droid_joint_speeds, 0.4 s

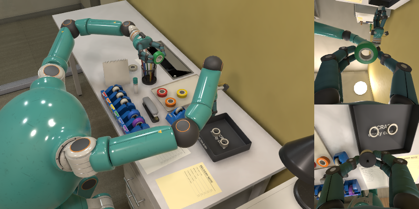R joints 129 54 -70 68 -84 103 -36, 635 -159 131, 0 0 -100, -16 -99 0, 25, tips 0 -21 144, 12 21 146, -12 21 146. L joints 115 90 -66 108 -4 39 18, 532 83 296, 12 -99 -11, 99 13 -2, 46, tips 0 32 145, 12 -32 147, -12 -31 147. Torso joints 273. Base. Camera 43 -849 985, 34 65 -68, 88 -47 0

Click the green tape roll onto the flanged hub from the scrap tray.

[0.00, 0.00, 0.00, -0.01, 0.00, 0.00, -0.01, 0.91, 0.000, 0.000, 0.000, 0.000, 0.000, 0.000, 0.000, 0.000, 0.000, 0.00, -0.01, 0.00, -0.01, -0.01, 0.00, 0.00, 0.75, 0.000, 0.000, 0.000, 0.000, 0.000, 0.000, 0.000, 0.000, 0.000, 0.000, -0.005, 0.063, 0.194]
